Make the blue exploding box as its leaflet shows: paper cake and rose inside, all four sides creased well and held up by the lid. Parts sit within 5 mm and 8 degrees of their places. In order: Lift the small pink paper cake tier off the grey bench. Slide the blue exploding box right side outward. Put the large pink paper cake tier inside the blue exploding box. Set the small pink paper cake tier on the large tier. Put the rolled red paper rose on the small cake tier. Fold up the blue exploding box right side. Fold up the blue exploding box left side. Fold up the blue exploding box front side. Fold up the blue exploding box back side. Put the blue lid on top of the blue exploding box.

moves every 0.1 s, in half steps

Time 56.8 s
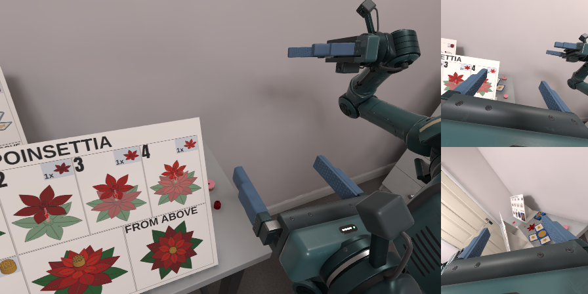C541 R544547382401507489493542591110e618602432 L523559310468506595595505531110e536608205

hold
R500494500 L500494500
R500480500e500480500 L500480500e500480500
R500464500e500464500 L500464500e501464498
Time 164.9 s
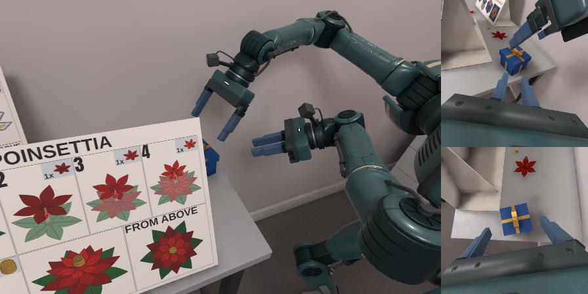C541 R500600383454582466441500580103e582556451 L530606374413547514515500599027e563570293

done
